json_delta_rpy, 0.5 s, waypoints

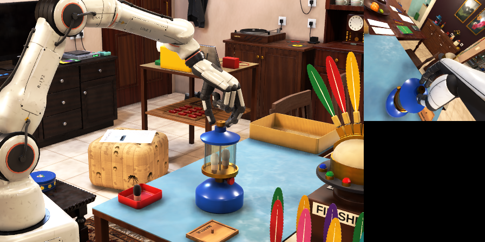R 726 3 1069, -2 -1 -100, 65 -76 -1, 32, tips 22 39 176, 34 93 178, 9 92 178, -14 59 87, -31 57 79. Camera -313 -1223 1549, 56 78 -29, 81 -59 0

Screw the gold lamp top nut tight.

{"arm": {"position": {"x": 0.4, "y": 0.2, "z": 0.4}, "rotation": {"roll": 0.5, "pitch": -1.0, "yaw": 38.7}, "thumb": {"thumb_x": 0.2, "thumb_y": 0.5, "thumb_z": 0.0}, "middle": {"middle_x": 0.0, "middle_y": 0.1, "middle_z": 0.0}, "ring": {"ring_x": 0.0, "ring_y": -0.4, "ring_z": 5.2}, "little": {"little_x": 1.1, "little_y": -0.7, "little_z": 4.7}}}
